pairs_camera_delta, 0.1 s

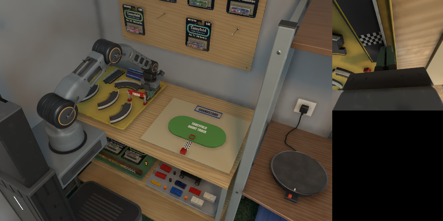R -88 -95 1562, 0 76 65, 87 31 -37, 2. Base. Camera 975, 0 -76 -65

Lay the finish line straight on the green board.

position x=+0 y=-4 z=-4 rotation rx=+0.1 ry=+0.0 rz=+0.0 grip=-1 | base forward=+0 left=+0 turn_left=+0.0
